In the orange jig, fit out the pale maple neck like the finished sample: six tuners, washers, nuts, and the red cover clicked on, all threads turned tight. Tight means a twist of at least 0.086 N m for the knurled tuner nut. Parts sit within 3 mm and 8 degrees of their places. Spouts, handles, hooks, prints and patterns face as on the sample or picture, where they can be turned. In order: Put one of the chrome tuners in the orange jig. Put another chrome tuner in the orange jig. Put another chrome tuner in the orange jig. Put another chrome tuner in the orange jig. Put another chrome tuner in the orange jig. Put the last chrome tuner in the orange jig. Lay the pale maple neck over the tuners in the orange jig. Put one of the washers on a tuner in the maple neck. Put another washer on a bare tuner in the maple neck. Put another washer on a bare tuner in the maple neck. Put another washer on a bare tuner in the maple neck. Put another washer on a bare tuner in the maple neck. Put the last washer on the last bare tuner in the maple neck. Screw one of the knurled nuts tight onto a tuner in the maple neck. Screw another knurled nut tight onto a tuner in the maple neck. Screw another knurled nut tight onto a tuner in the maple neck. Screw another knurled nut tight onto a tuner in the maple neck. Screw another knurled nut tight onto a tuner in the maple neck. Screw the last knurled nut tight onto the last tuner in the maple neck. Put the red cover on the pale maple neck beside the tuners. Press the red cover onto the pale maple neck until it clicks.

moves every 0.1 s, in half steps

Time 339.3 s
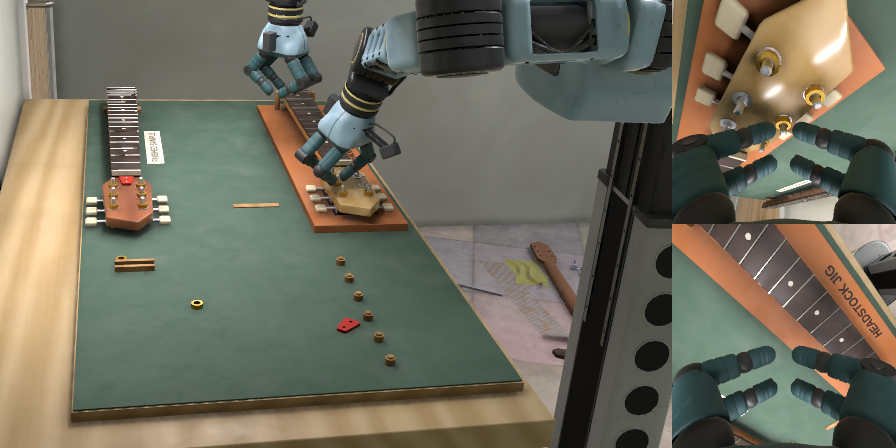C523 R483617653500600500583500445013t519485609i519515609m481514609r481486609e537540704 L503628589470593522440500420013t519515609i519485609m481486609r481514609e534552505

L494500491502428502500
Lt500495500i500505500m500505500r500495500
Lt500495500i500505500m500505500r500495500
L502500498t500495500i500503500m500505500r500495500
Lt500497497i500505496m500504497r500496497
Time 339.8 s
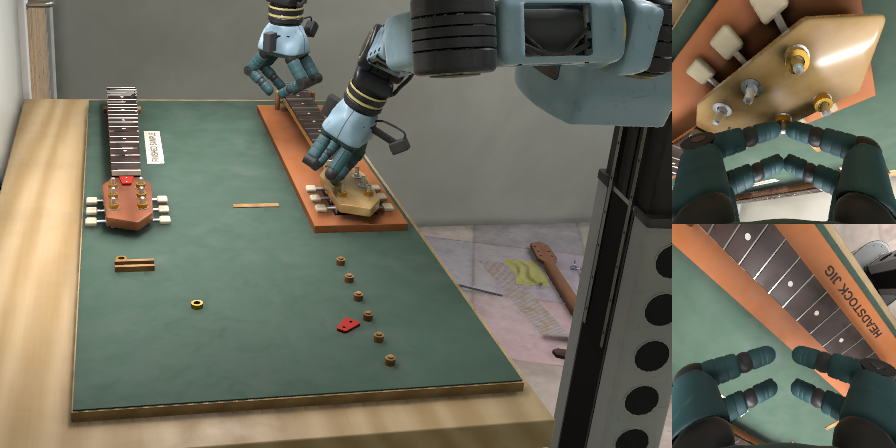C523 R483617653500600500583500445013t519485609i519515609m481514609r481486609e537541704 L502628587465593515460500408004t519509611i519489611m481493610r481507610e533553508

Lt500492491i500514487m500511489r500489489
Lt500487486i500521479m500517481r500483481
Lt500485485i500522477m500517481r500483481
Li500522478m500517483r500483483
Lt500485486r500484484
L504500501500514500500
L505500503500540500500
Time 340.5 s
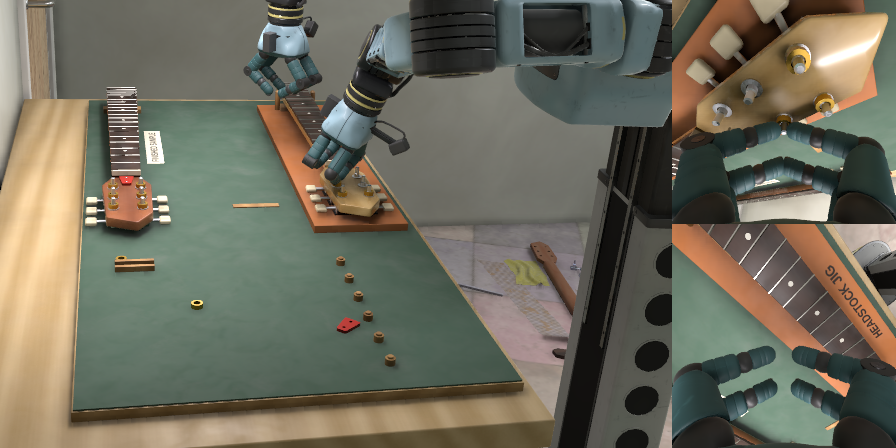C523 R483617654500600500583500445013t519485609i519515609m481514609r481486609e537541704 L502628588466593515459500409004t519510609i519490610m481495606r481504606e533553508

L509502508500574500500e513494476
L514502511500606500500e513488474
L518502510500626500500
L521500508500636500500
L522500504502640500500
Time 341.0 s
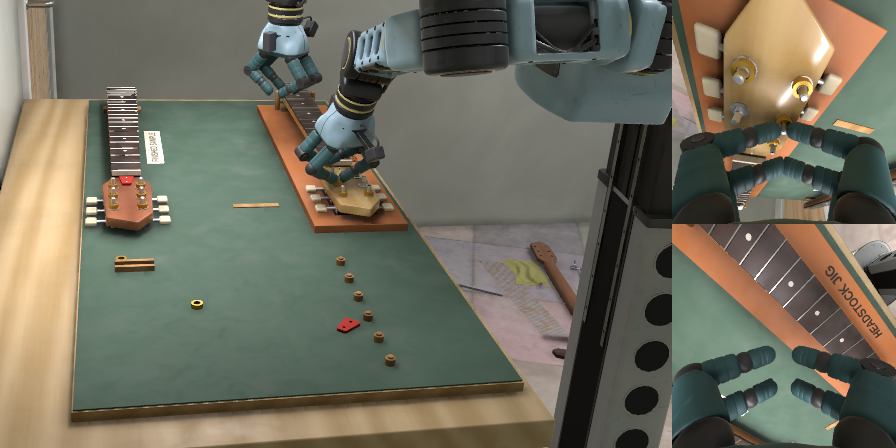C523 R483617654500600500583500445013t519485609i519515609m481514609r481486609e537541704 L505628590485593533409500459004t519510609i519490609m481495606r481504606e535551503

L522500500502640500500
L523500497502642500500
L522500492502642500500
L521500488502642500500
L519500486502642500500
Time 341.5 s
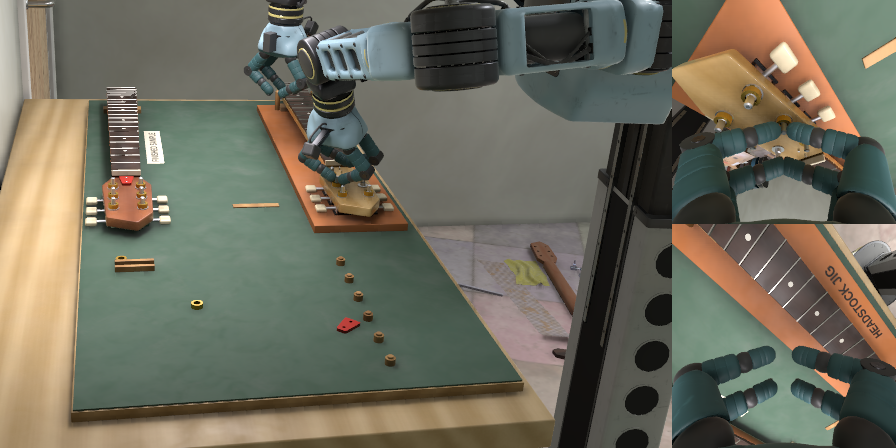C523 R483617654500600500583500445013t519485609i519515609m481514609r481486609e537541704 L510628590520593531417500555004t519510609i519490610m481495606r481504606e533557507

L514500480500642500500
L510500480500642500500
L507500477500640500500
L503500476500640500500
L498500477498640500500
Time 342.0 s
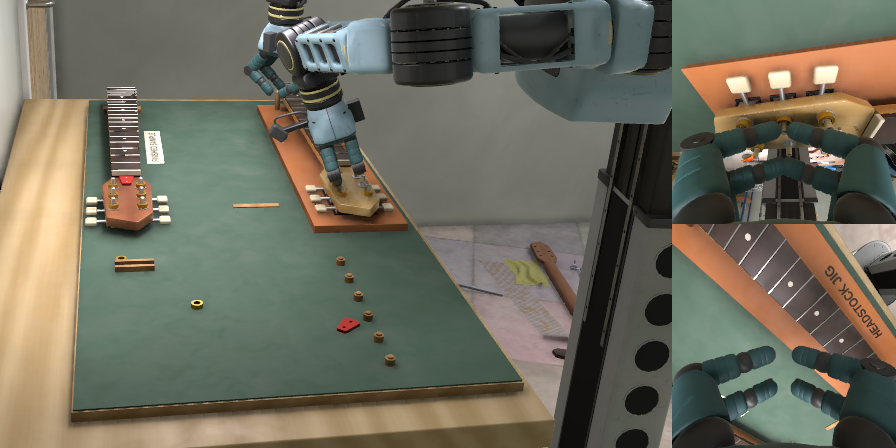C523 R483617654500600500583500445013t519485609i519515609m481514609r481486609e537541704 L512628585536593500503499600004t519510609i519490609m481495606r481504606e529559520

L494500478498642500500
L490500480498640500500
L487500483498634500500
L484500487498628500500e494478529
L484502491498622500500e498472518
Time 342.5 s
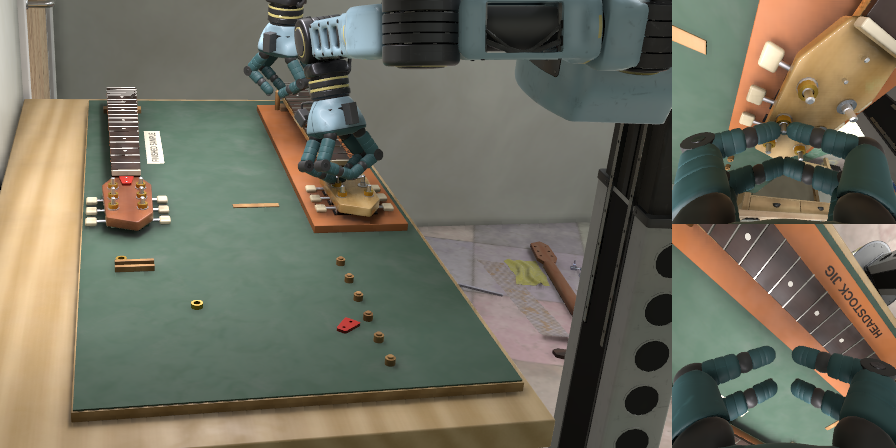C523 R483617654500600500583500445013t519485609i519515609m481514609r481486609e537541704 L510628581520593469585500553004t519510609i519490610m481495606r481504606e527556529

L485502495500614502500e498478512
Re498502498 L484502497500608500500e498480502
L486502499498600500500
L487500502498594500500
L489500504498586502500
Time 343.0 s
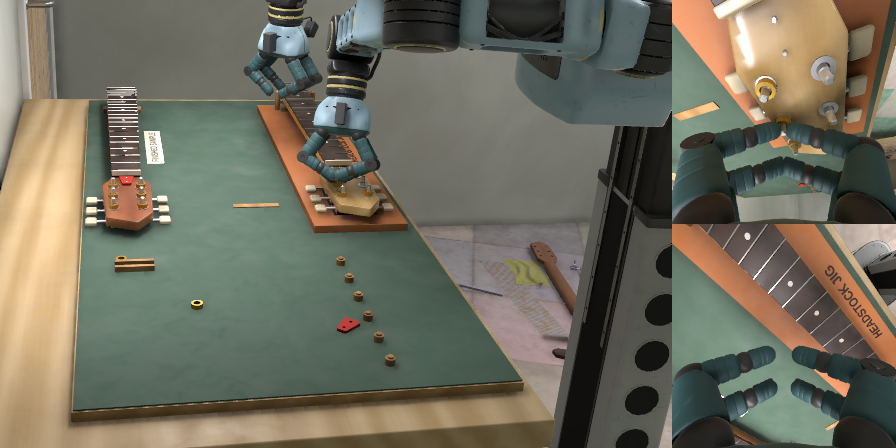C523 R483617654500600500583500445013t519485609i519515609m481514609r481486609e537541704 L506628580492593464598500479004t519509609i519490610m481495606r481504606e527551530

L489500504500580502500
L491500504500572500500
L493500505500566500500
L495500505498550500500t500492494i500513490m500509493r500491493
L497500504498530500500t501500500i500501500m500499500r500499500
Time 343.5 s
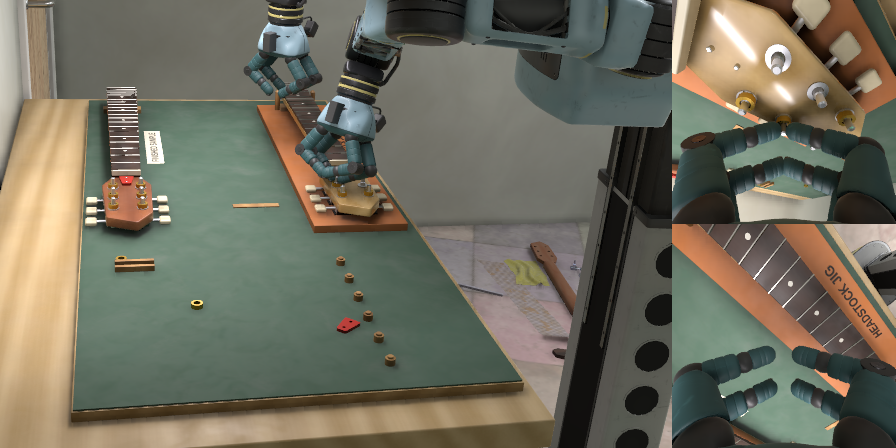C523 R483617654500600500583500445013t519485609i519515609m481514609r481486609e537541704 L503628581475593472575500434003t519509609i519490609m481495606r481505606e527548526

Lt500502500i500498500m500498500r500502500
L500502500500504500500t500505500i500495500m500496499r500504499
Lm500497499r500504499
Lm500496500r500505500
Lm500496501r500505501
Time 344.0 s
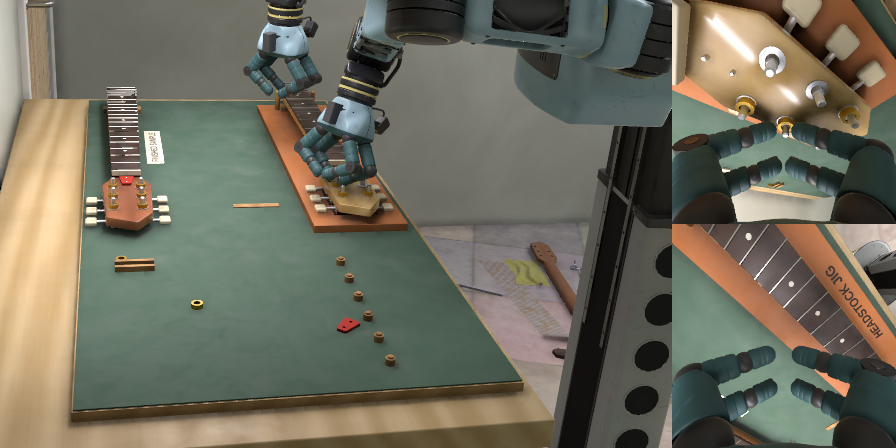C523 R483617654500600500583500445013t519485609i519515609m481514609r481486609e537541704 L503629582474593473571500430013t519514609i519485610m481490606r481510606e527548526

Lm500496502r500504502
Lr500503502
L502498498
Li500501499m500499501
Lm500499501
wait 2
L502490498
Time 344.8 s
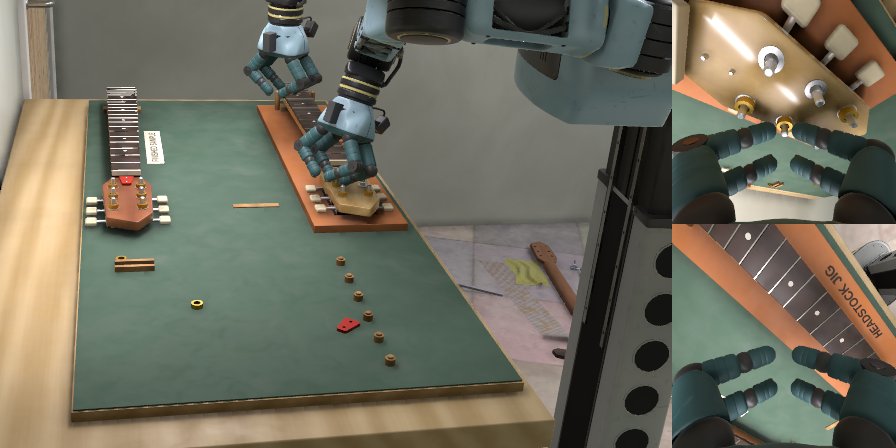C523 R483617654500600500583500445013t519485609i519515609m481514609r481486609e537541704 L503628582474593473571500430013t519514609i519486609m481486609r481514609e527548526

L502478498
L502458498
L502446498
L502454498
hold
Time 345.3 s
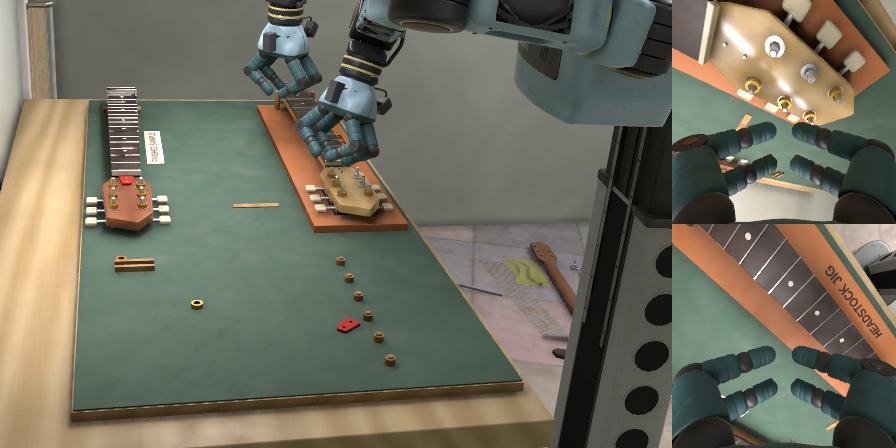C523 R483617654500600500583500445013t519485609i519515609m481514609r481486609e537541704 L503620582474593474571500430013t519514609i519486609m481486609r481514609e528544525

hold
hold
hold
hold
B499501497
B497505488
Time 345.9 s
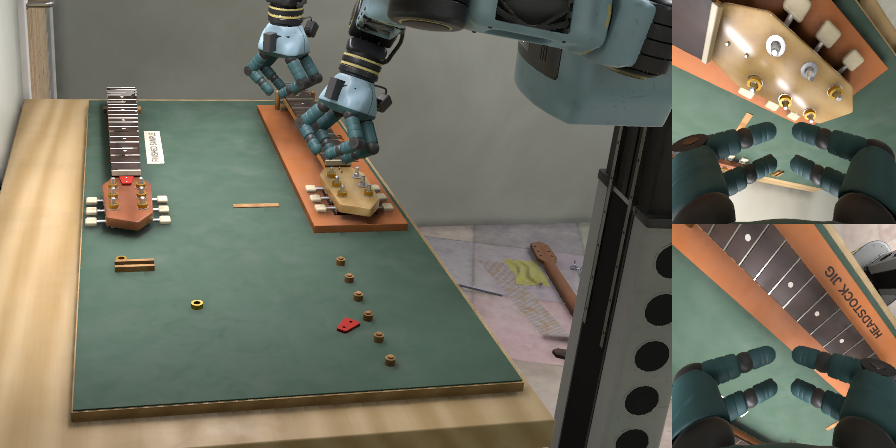C523 R483617654500600500583500444013t519485609i519515609m481514609r481486609e537541704 L503620582474593473571500430013t519514609i519486609m481486609r481514609e528544525

B494510475
B490515461
B487520448
B485524438
L505498497 B483528430
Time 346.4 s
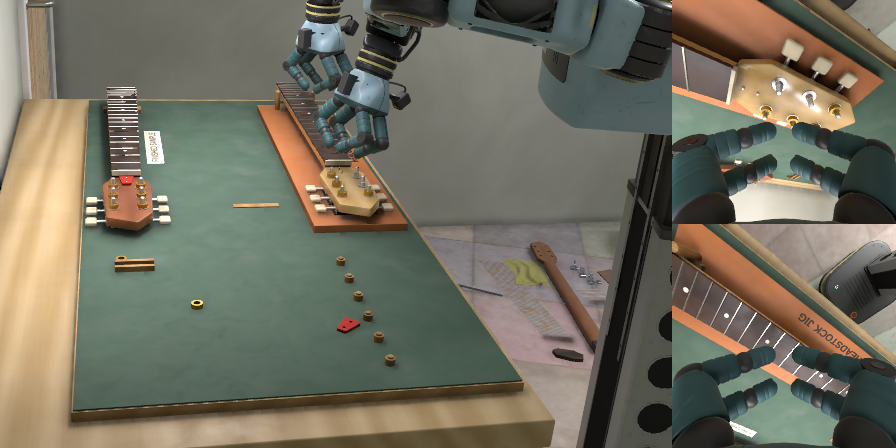C523 R501617665500600500572500431013t519485609i519515609m481514609r481486609e560541705 L508620591470593478558500419013t519514609i519486609m481486609r481514609e524543529

B482530425
B482531422
B482531421
B482530423
B483528428
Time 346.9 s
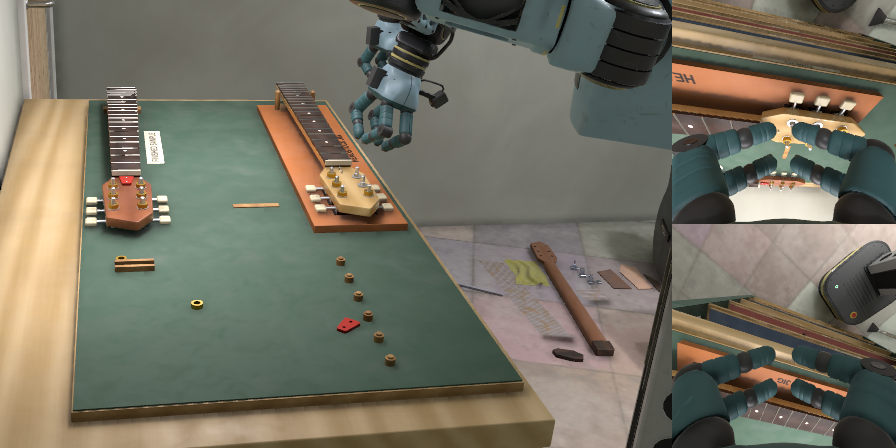C523 R534617676500600500550500414013t519485609i519515609m481514609r481486609e601541698 L520620602465593488533500406013t519514609i519486609m481486609r481514609e518544539

B484525435
B486522444
B489518455
B492512468
B496507482
